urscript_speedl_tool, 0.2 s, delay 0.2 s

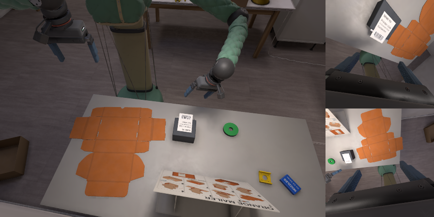R -294 407 493, 0 100 0, -100 0 5, 110. L 151 730 581, -42 91 7, -90 -40 -20, 110. Base. Camera 959, -2 82 57, 100 3 0

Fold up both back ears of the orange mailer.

speedl(in_tool([0.000, 0.000, 0.000, 0.00, 0.00, 0.00]), a=5) # right
rq_move(0) # right
speedl(in_tool([0.055, 0.113, 0.096, -0.02, -0.06, 0.07]), a=5) # left
rq_move(0) # left
set_base([0.000, 0.000, 0.00])
